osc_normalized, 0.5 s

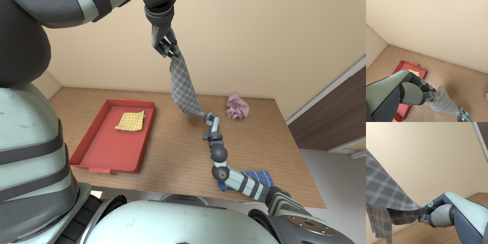R 505 -62 162, 71 68 -21, 71 -65 27, 0, tips 12 34 105, 22 39 105, 7 42 105, -8 36 47. L 526 62 435, 6 -55 -83, -45 -76 47, 0, tips 13 -35 105, 20 -40 105, 6 -40 107, -9 -36 47. Base. Head 5 55. Camera 126 6 638, 57 5 -82, 9 -100 0

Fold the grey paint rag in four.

[0.039, -0.241, 0.178, -0.478, -0.069, 0.167, 1.00, 0.000, 0.000, 0.000, 0.000, 0.000, 0.000, 0.000, 0.000, 0.000, 0.000, 0.000, 0.000, 0.016, 0.064, -0.077, -0.017, -0.117, 0.019, 1.00, 0.000, 0.000, 0.000, 0.000, 0.000, 0.000, 0.000, 0.000, 0.000, 0.000, 0.000, 0.000, 0.000, 0.000, 0.000, 0.000, 0.000]
